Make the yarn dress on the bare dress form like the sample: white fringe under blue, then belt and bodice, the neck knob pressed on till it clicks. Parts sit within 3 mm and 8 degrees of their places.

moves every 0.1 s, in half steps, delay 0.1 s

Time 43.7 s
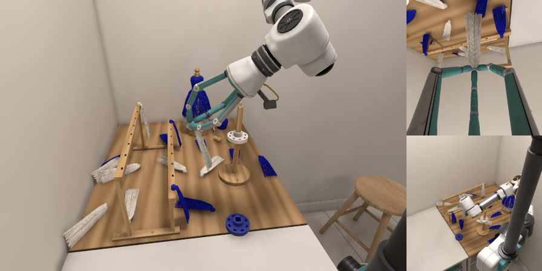C529 R496561379432570520444467424005t500489699i510505699m496502697e556487451

R652548561501542502500e515550505
R645552565502540503500e518554508
R622558573502538503500e524550514
R595558577500532504500t500507498i492491496m501499500e531538526
R559550568500524504500e528522530
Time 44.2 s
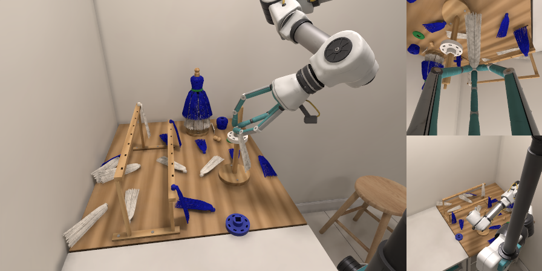C529 R527573395440569539425466444005t500489699i510505699m496502697e560498453

R532540553502516503500
R513524532501508502500
hold
hold
hold
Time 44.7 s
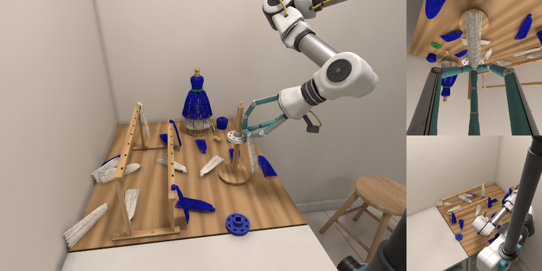C529 R533579404442568545421465450006t500489699i510505699m495503697e563500455

hold
R503502505498500505500
R503506510499498510500
R505508509499498510500
R506508506
R504508502499500503500
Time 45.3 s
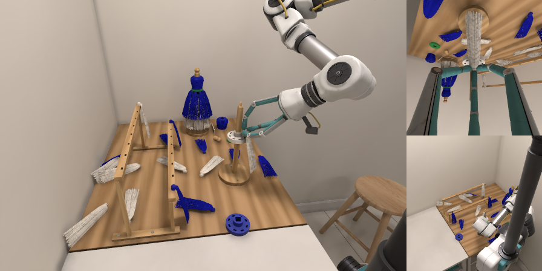C529 R533580405439566544422462450006t500489699i510505699m495503697e564500456

R502508499
R502506499
hold
hold
hold
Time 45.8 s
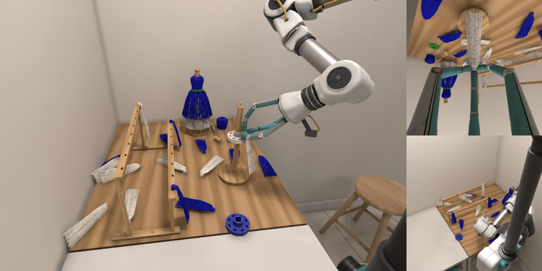C529 R533582405439566544423461450006t500489699i510505699m495503697e564501456

R503500498
Rt500506498i494493497m501499499
R503502498t500502499i498498499
Rt500499500i501500500m499500500
R503498498t500499500i501500500m499501500
R503496498
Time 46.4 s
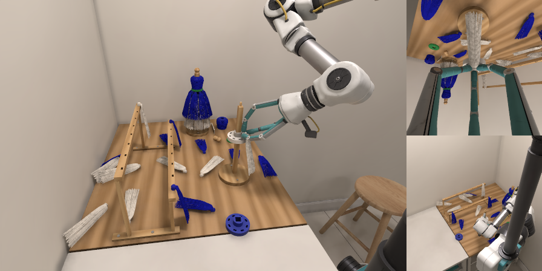C529 R533583405439566544423461450007t500488699i511506699m495503697e564502456

R507492496t500499500i501500500m499501500
R511486491t500496500i503502500m496502501
R520478486i503502500
R526472481t500498500m495503501
R524474477501498497500m495503501
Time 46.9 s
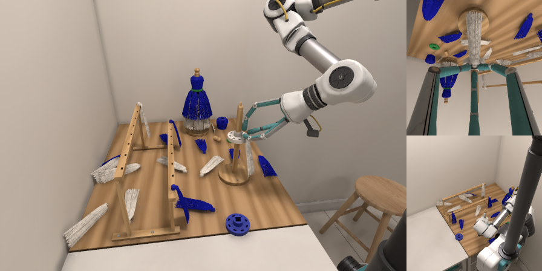C529 R534581404439566544423461450015t500484699i514508699m492505698e564502456

R517476477503496494500m495503501
R509482476506492490500t500499500
R501484474509488483500
R483490466514478469500e481468490
R465494458520468454500e475456484
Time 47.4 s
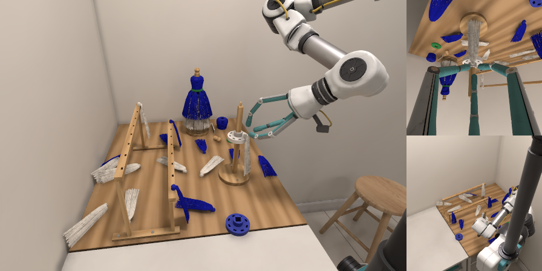C529 R537577400440568543423466447021t500483699i515508699m486508699e562502453

R444504458523458443500e473444485
R431512459524450436500
R420520469520444434500
R418526477517442433500
R418534489514440435500
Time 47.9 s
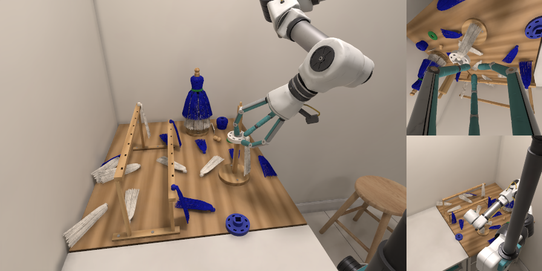C529 R527580392456580540435503424021t500482699i515508699m486508699e557493449

R421542499510440437500
R425548510505438440500
R428554518501438442500
R434558526498438444500
R437562531495440447500
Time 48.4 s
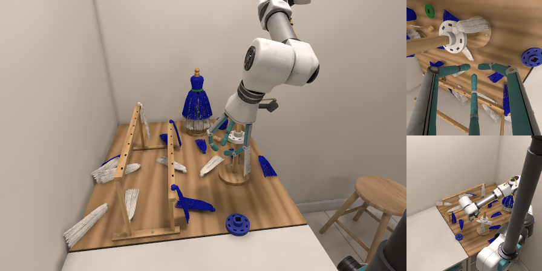C529 R513590392479592534478529407021t500482699i515508699m486508699e555488447

R442564535492440449500e491504480
R447568540489440453500e486508471
R453574543487442457500e486518467
R457578543485446462500e488532463
R468576541487456468500
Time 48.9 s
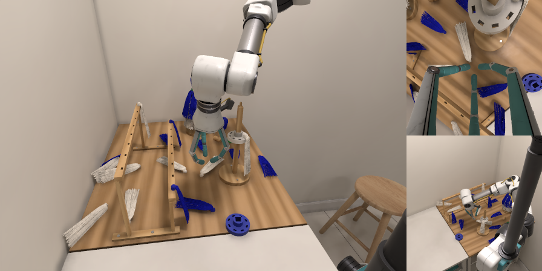C529 R501605399503597525530523407021t500482699i515508699m486508699e552490441

R478570533487464477500
R490548522492478486500
R497526511
hold
R504500500500498500500
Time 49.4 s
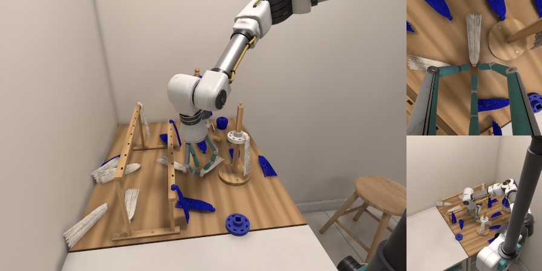C529 R498617404512597520549512414021t500482699i515508699m486508699e551495437

hold
hold
R504512502
R506526506
R507536508
R507536508
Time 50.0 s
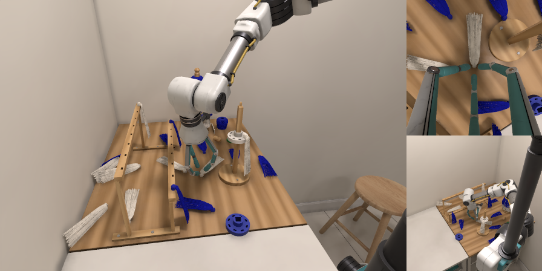C529 R498619405512597520550512414021t500482699i515508699m486508699e551497436

R507530505
R506520503t500502500i498499500m501499500
R505512502i497498499m502499500
R505508502t500506498i492495497m508496497
Rt500499500i500500501m499501500
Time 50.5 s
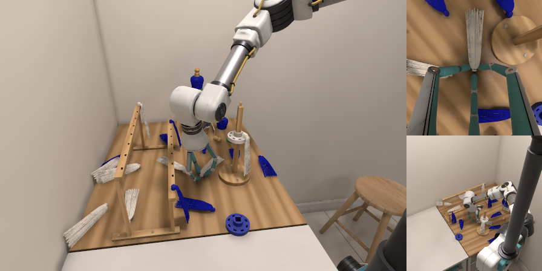C529 R499625406512597520550512414018t500484699i513508699m487508699e552500435

Rt500502499i497498499m503498499
R502498499t500506499i493496498m506496499
hold
Rt500504499i495497498m504498499
R503494498t500504499i494496498
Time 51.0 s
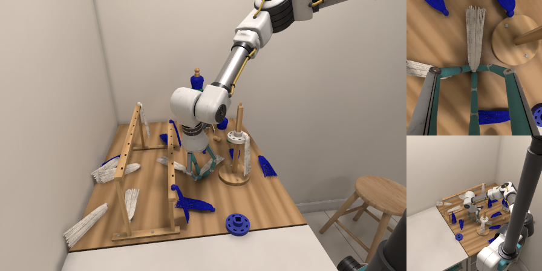C529 R499625406512597520550512414008t500488698i509506698m493505697e552500435

R502488496
R502472495
R497454490i495496498
R497450490e494474506
hold
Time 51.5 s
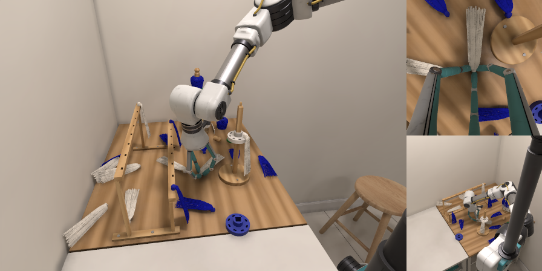C529 R498623405512597520550512414009t500487698i509505698m492505698e552499436

R501480497
hold
hold
hold
R501478527497500511500
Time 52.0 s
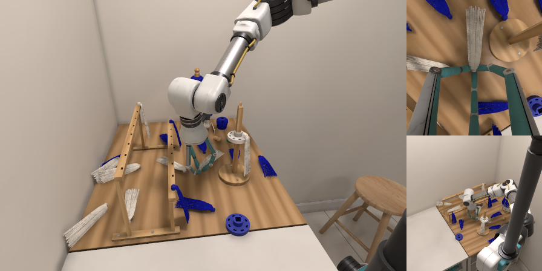C529 R498618405512597520550512414009t500487698i509505698m492505698e551496436

R503460558491502521500
R512440590487506533500
R524428604482508540500m505497498
R543420600480512546500t500506498i493495497m506496497
R559416588478516550500t500504498i494495497m505497498
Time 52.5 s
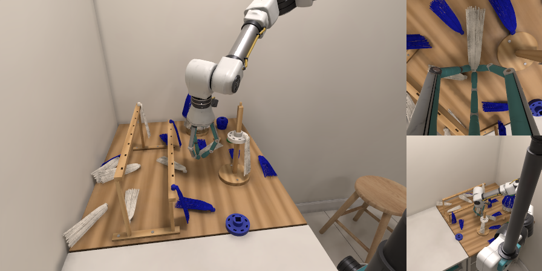C529 R498610418495599513545514412009t500488698i509505698m492505697e560490455

R579416566477522552500i495496498m504498499
R593420546477526552500t500505498i494495497m505497498
R599426524476528551500t500506498i492495497m507497497
R597432509476528546500t500507498i491494496m508496496
R590440497475528542500m508496497
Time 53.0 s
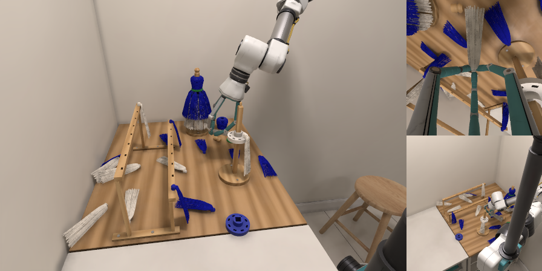C529 R513593430460591501523512403008t500488698i509505698m493504697e594479487

R586446490474526540500m507496497
R581452484473526538500
R579456478471526537500
R577460470469526538500t500506499i493494497m506497498
R576464459467526539500t500505499i494495498m504497499e522488506
